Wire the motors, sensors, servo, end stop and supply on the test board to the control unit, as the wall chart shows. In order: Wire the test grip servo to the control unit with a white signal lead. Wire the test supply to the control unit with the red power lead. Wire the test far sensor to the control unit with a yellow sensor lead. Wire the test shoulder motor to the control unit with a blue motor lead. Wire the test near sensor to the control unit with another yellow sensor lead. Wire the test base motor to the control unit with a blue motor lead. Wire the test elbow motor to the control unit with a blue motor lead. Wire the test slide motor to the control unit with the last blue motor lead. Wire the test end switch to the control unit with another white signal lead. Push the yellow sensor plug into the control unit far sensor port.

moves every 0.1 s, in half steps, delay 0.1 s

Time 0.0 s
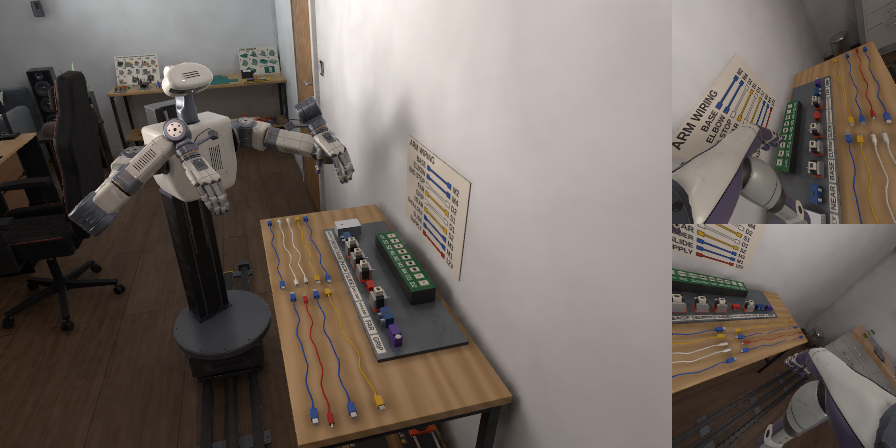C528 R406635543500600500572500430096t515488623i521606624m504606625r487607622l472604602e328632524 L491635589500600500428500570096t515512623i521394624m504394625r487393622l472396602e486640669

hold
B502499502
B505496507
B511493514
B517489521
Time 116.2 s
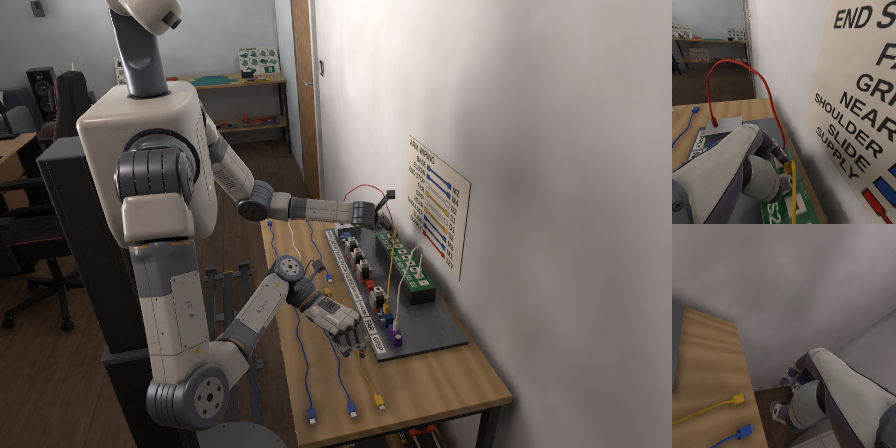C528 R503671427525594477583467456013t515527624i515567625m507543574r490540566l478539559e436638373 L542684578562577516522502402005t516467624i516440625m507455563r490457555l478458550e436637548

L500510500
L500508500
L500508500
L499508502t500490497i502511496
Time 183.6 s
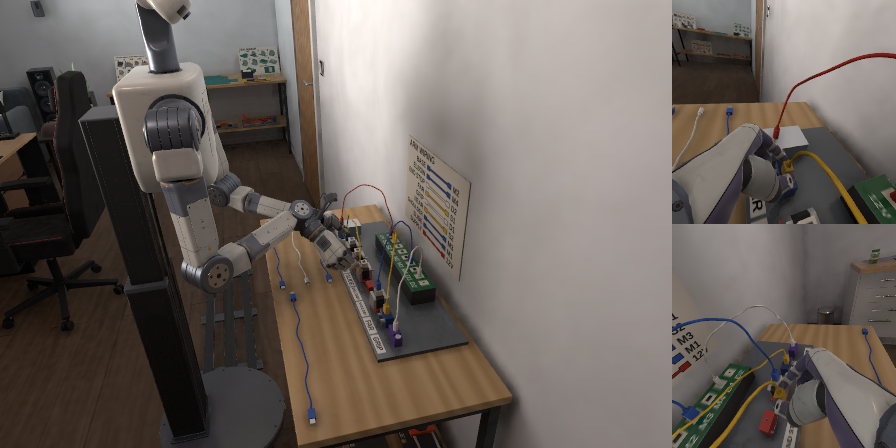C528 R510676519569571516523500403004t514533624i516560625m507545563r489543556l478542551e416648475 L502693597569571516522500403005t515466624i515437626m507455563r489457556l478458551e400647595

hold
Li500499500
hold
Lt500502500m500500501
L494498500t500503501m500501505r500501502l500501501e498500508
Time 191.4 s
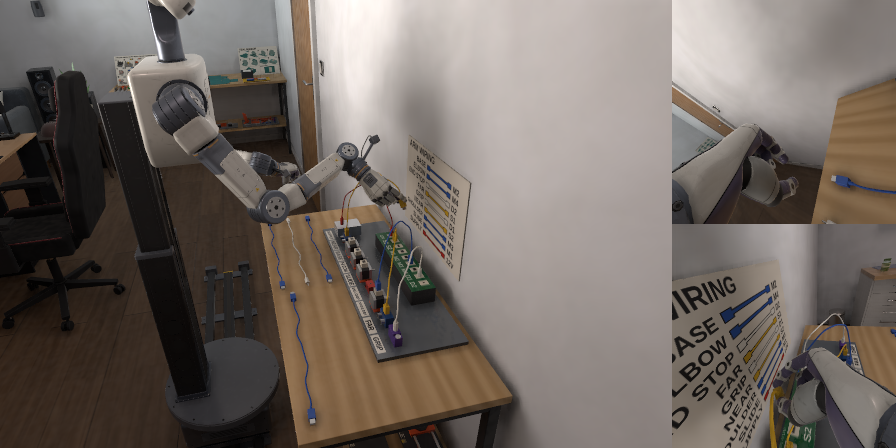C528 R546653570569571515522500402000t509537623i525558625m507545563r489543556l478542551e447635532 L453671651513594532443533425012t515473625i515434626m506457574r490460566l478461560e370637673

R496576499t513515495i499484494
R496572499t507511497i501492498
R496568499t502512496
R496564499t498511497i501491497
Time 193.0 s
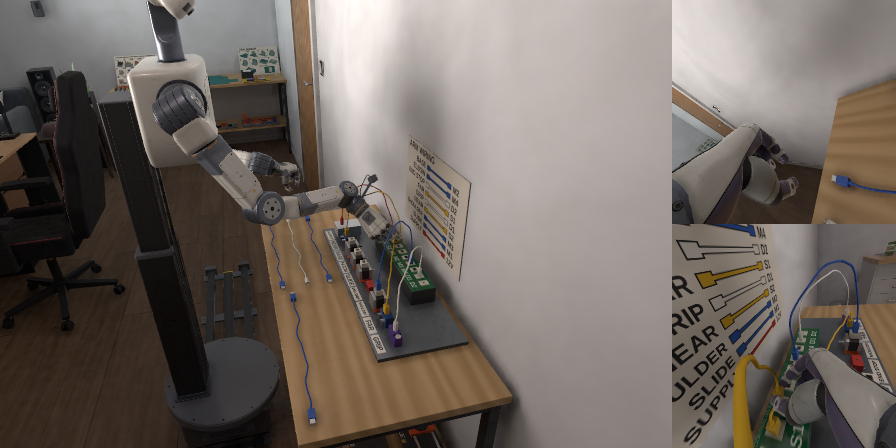C528 R544684569569571515522500402002t518536624i520562626m507545563r489543556l478542551e443636535 L453671651513594532443533425012t515473625i515434626m506457574r490460566l478461560e370638673

R499506502493500510500
R499508502494500506500
R500508500
R500510500
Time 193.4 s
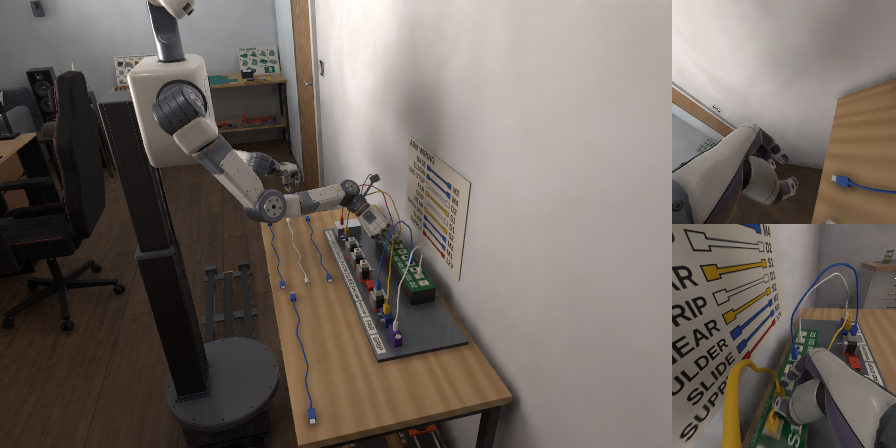C528 R544685569566574513522497402002t516536624i515562626m507545563r489543556l478542551e444635537 L453671651513594532443533425012t515473625i515434626m506457574r490460566l478461560e370638673

R500510500
R499512502
R499512502
hold
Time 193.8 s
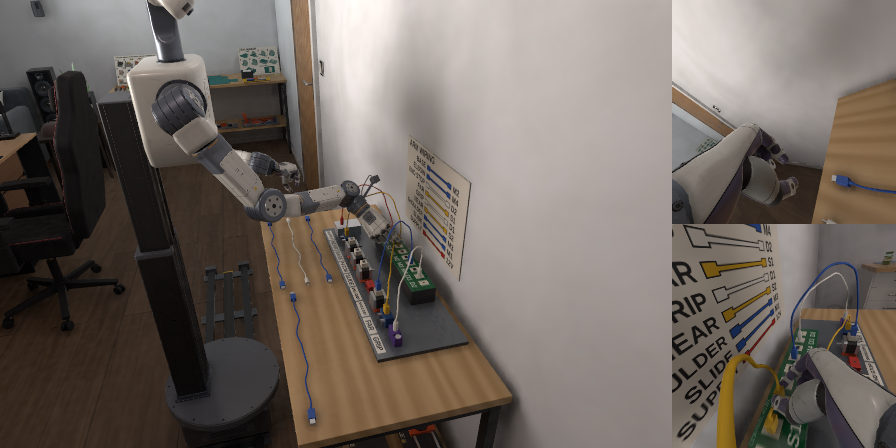C528 R544685569566574512522497403002t518537624i515562626m507545563r489543556l478542551e445635537 L452671651513594532443533425012t515473625i515434626m506457574r490460566l478461560e370638673

hold
R500506500
R500500500
R501498503501500498500
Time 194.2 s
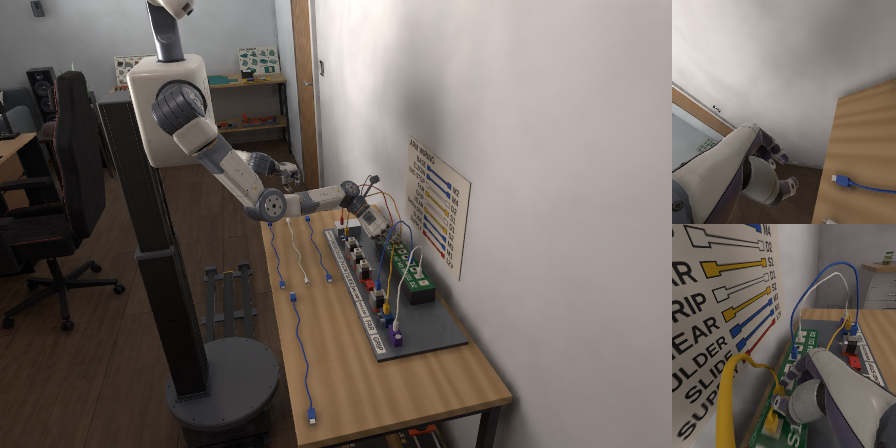C528 R544685569566574512522497403002t518537624i516562626m507545563r489543556l478542551e445635537 L452671651513594532443533425012t515473625i515434626m506457574r490460566l478461560e370638673

R501500503502500494500
R499504502
R499506502
R499510502e507496498
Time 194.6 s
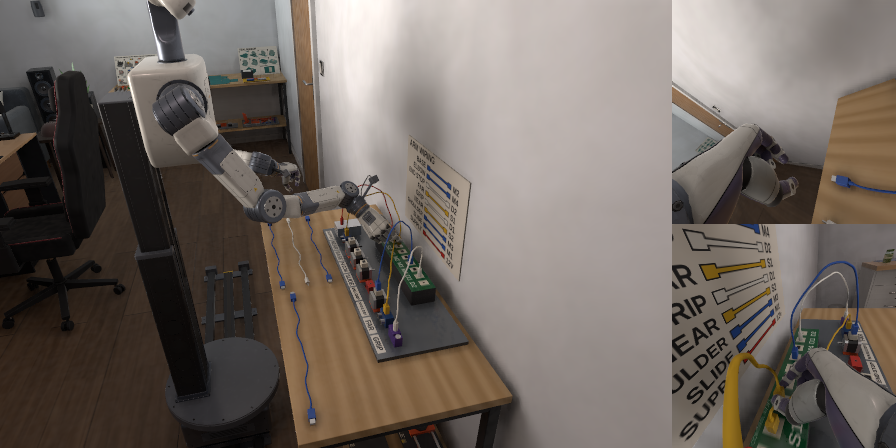C528 R544685570567573513522497402002t517537624i516562626m507545563r489543556l478542551e444636537 L453671651513594532443533425012t515473625i515434626m506457574r490460566l478461560e370638673

R502512501
R500512500
R500512500
hold
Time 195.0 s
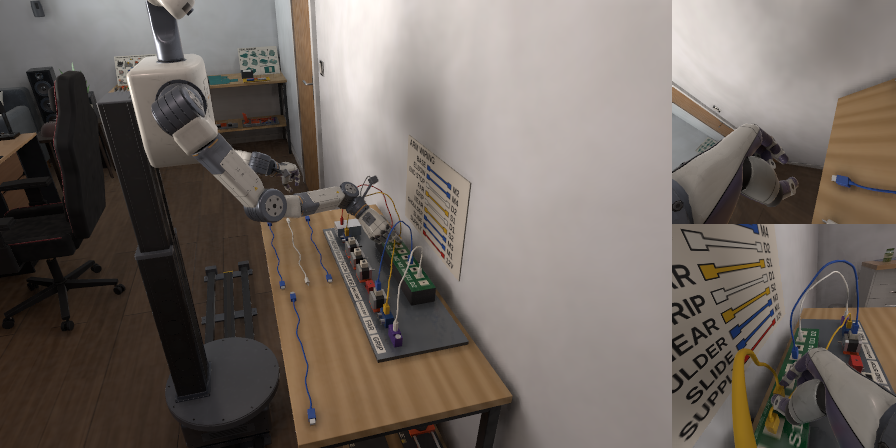C528 R544685570568572513522497402002t518537624i516562626m507545563r489543556l478542551e445635536 L452671651513594532443533425012t515473625i515434626m506457574r490460566l478461560e370638673

hold
hold
Rt501527488i506469486
Rt501528487i506468485
R500514500
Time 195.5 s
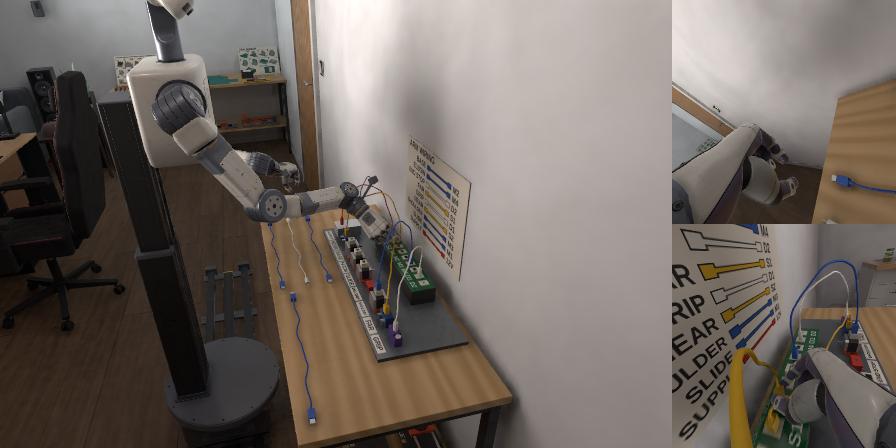C528 R544685570568572513522497402001t518537624i515562626m507545563r489543556l478542551e445635536 L452671651513594532443533425012t515473625i515434626m506457574r490460566l478461560e370638673

R500516500
R500518500
R499520502
hold
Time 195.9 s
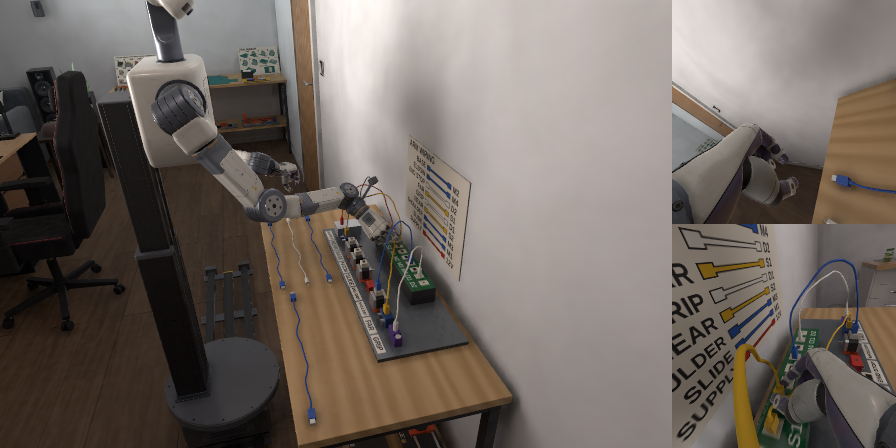C528 R544686569568572513522497402001t520538623i515562626m507545563r489543556l478542551e445635536 L452671651513594532443534425012t515473625i515434626m506457574r490460566l478461560e370638673

hold
hold
hold
hold
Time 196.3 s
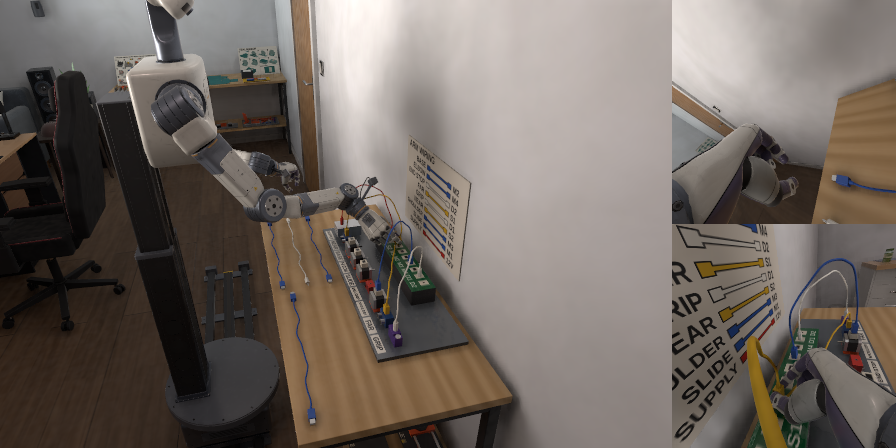C528 R544686569568572513522497402000t521538623i515563626m507545563r489543556l478542551e445635536 L452671651513594532443534425012t515473625i515434626m506457574r490460566l478461560e370638673

R501510504
R501502504t498524489i506469486
R501494503t498523490i506471487
R502490501t498523490i505471488
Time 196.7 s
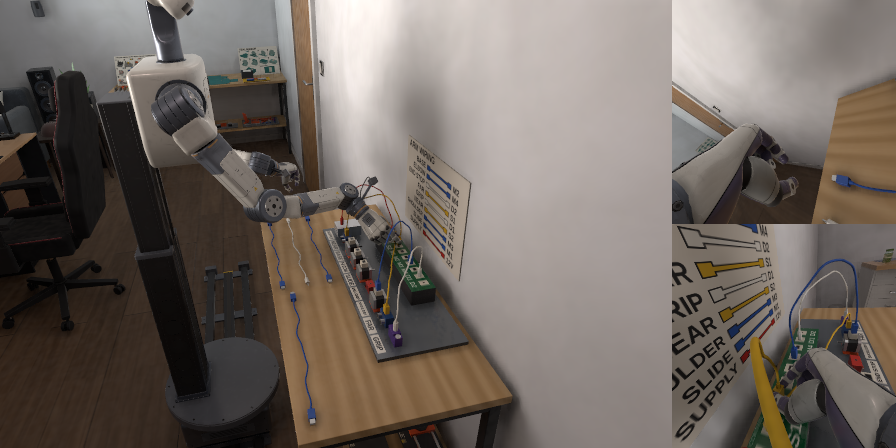C528 R544686569568572513522497402001t520538623i515563626m507545563r489543556l478542551e445635536 L452671651513594532443533425012t515473625i515434626m506457574r490460566l478461560e370638673

Rt498523490i505472488
R501494498t498516494i504479492
Rt498509497i501485495r500501499
hold
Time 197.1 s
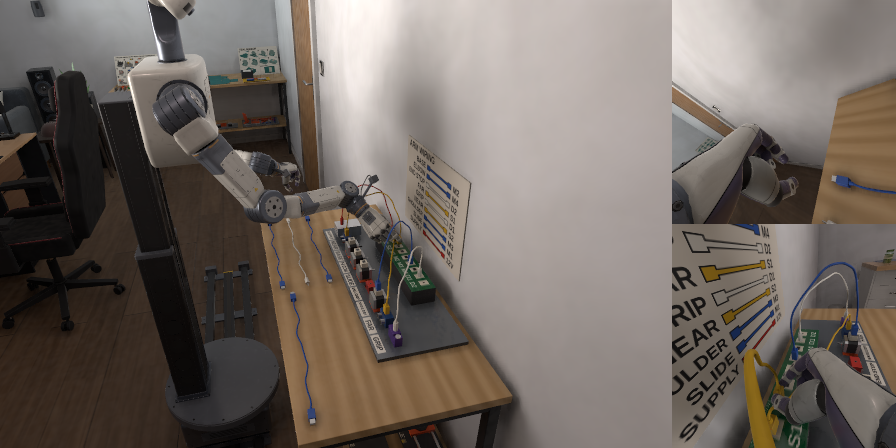C528 R544685569567573513522497403002t517537624i517563626m507545563r489543556l478542551e444636536 L453671651513594532443533425012t515473625i515434626m506457574r490460566l478461560e370638673

Ri501486496
hold
hold
R499500504495504494500
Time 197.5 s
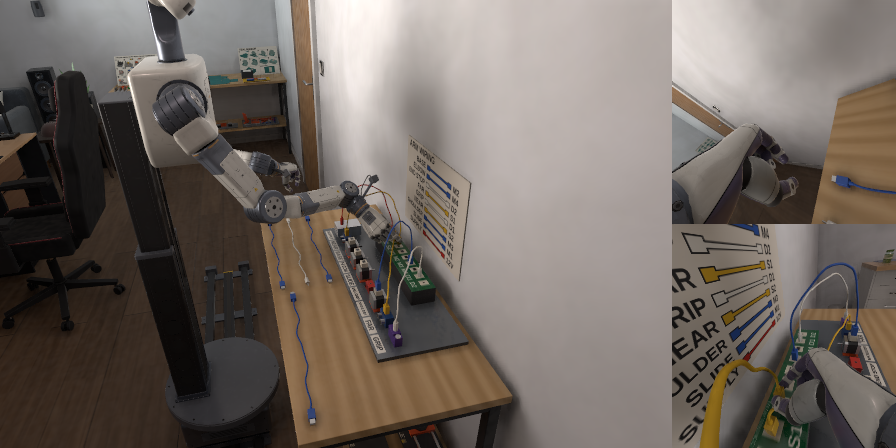C528 R544684569567573513522497402003t516536624i515562626m507545563r490544556l478542551e444636535 L453671651513594532443533425012t515473625i515434626m506457574r490460566l478461560e370638673

R498502506492508491500e510490516
R498504508494506492500
R499504504e513492500
R499506502
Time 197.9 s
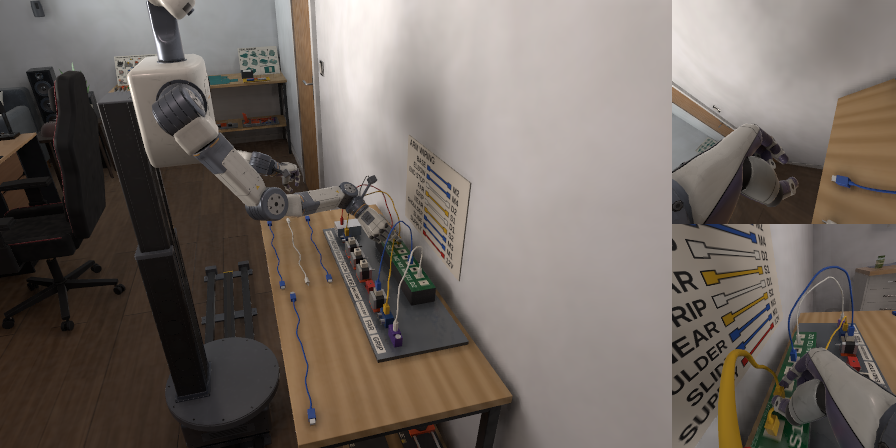C528 R544685569571570508518493402003t516536624i515562626m507545563r490544556l478542551e446635537 L453671651513594532443533425012t515473625i515434626m506457574r490460566l478461560e370638673

R500506500
R500508500t500512496i503485495
R499508502
Rt500514495i503482494
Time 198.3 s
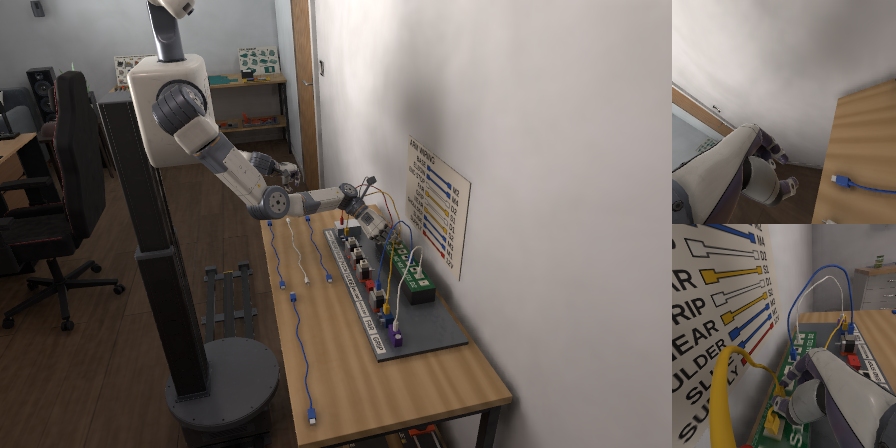C528 R544685570571570508518493402003t517536624i515562626m507545563r490544556l478542551e447634537 L452671651513594532443533425012t515473625i515434626m506457574r490460566l478461560e370637673

Rt500516494i502480493
Rt500519493i503478492
Rt500521492i504476490
Rt501523491i505474489
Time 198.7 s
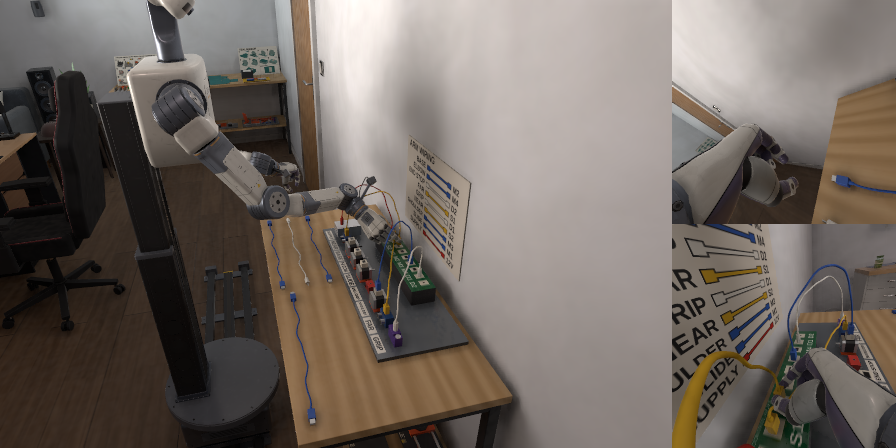C528 R544685570571570508518493402002t517536624i515562626m507545563r490544556l478542551e447634537 L452671651513594532443533425012t515473625i515434626m506457574r490460566l478461560e370637673

hold
hold
R500502500
R500498500
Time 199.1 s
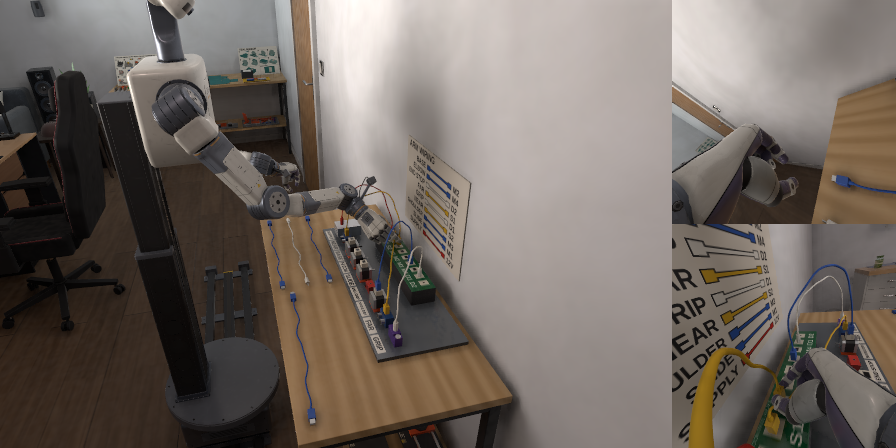C528 R544685570571570508518493402002t517537624i515562626m507545563r490544556l478542551e447634537 L452671651513594532443533425012t515473625i515434626m506457574r490460566l478461560e370637673

R501498498
hold
R501502498t500516494i503480493
R501506498t499510497i502487496
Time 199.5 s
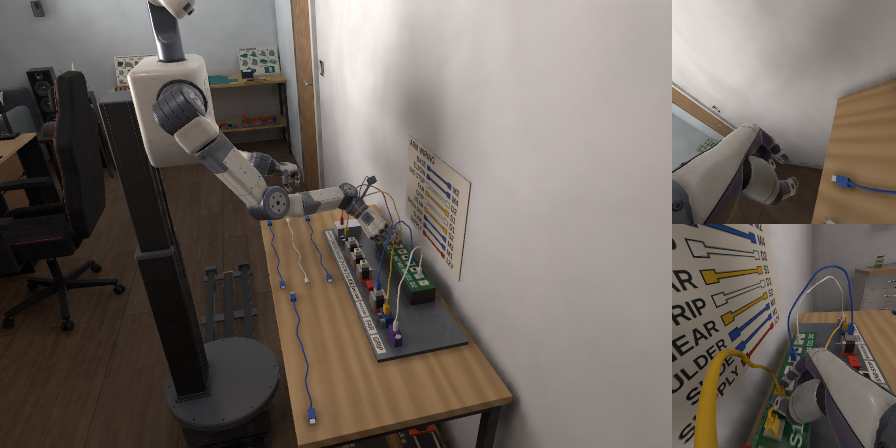C528 R544685570571570508518493402002t517536624i515562626m507545563r490544556l478542551e447634537 L453671651513594532443533425012t515473625i515434626m506457574r490460566l478461560e370637673

R501508498
R500510500t500513496i503484495
R500510500t500516495i503482494
Rt500518493i504479492
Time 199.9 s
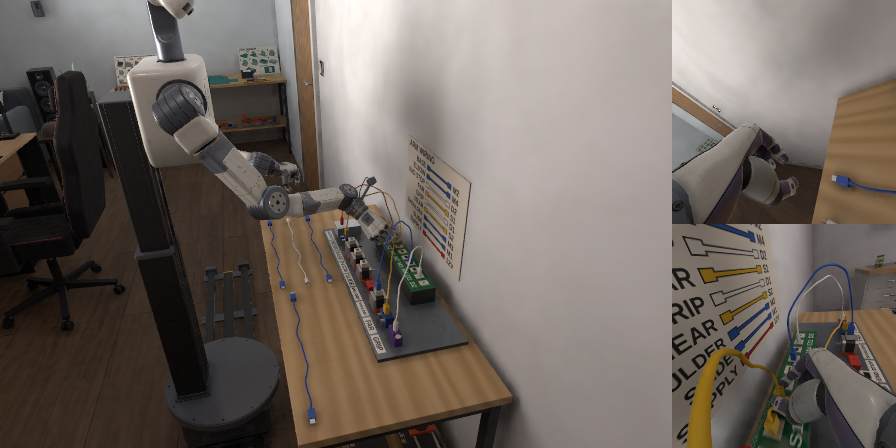C528 R544686569571570508518493402003t517536624i516562626m507545563r490544556l478542551e447634537 L452671651513594532443533425012t515473625i515434626m506457574r490460566l478461560e370637673

Rt500520492i504477491
Rt500522491i504475490
Rt500523491i503473489
hold
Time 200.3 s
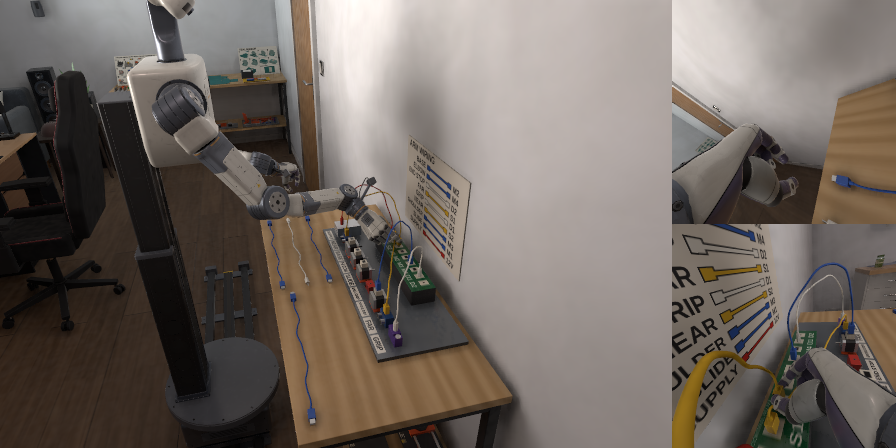C528 R544686569571570508518493402002t518536624i515562626m507545563r490544556l478542551e447634537 L452671651513594532443533425012t515473625i515434626m506457574r490460566l478461560e370637673

Rt500523490i505474489
R500508500t501528487i506469486
R500510500t501529486i506468485
R500512500
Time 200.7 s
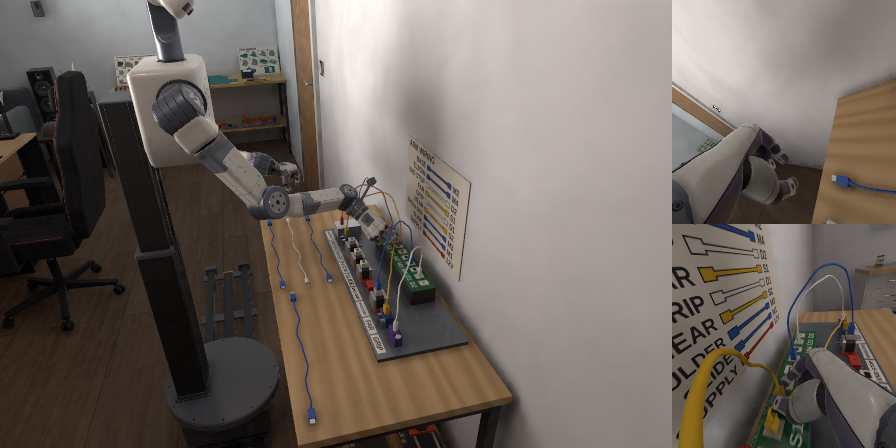C528 R544686569571570508518493402002t518537624i515562626m507545563r490544556l478542551e447634537 L452671651513594532443533425012t515473625i515434626m506457574r490460566l478461560e370637673

R500518500
R500522500
R498524499
R497524501e506496502
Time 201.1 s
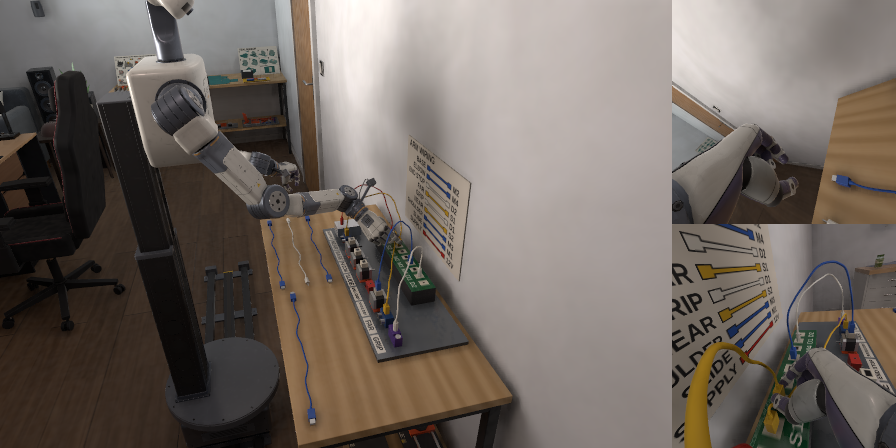C528 R544687569572569508518493402001t519538624i516563626m507545563r490544556l478542551e447634538 L452671651513594532443534425012t515473625i515434626m506457574r490460566l478461560e370637673

R497524501
R500522500
R500522500
hold
